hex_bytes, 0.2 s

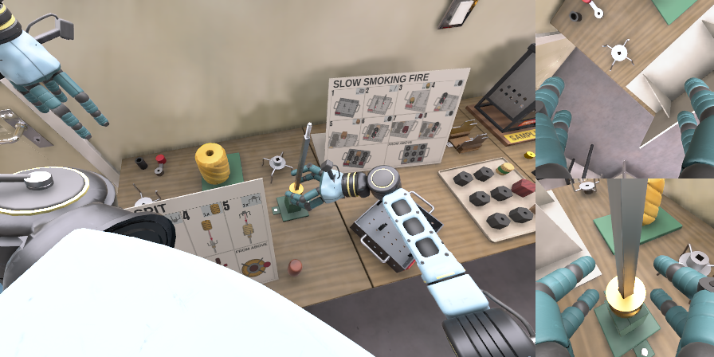R 78 542 319, -84 49 24, 28 0 96, 53, tips 19 -34 131, 19 34 131, -19 34 131, -19 -35 131. L -365 287 328, 0 100 -1, 85 0 -52, 110, tips 19 63 132, 19 -64 131, -19 -64 131, -19 64 131. Base. Head 32 57. Camera 674, 0 84 54, 100 0 0

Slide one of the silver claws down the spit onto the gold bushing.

82980376B8008008008618008008008008008008008008008008008007EA7FB8E47F77757C73328007E48068008148068008148068007EC806800800800800800
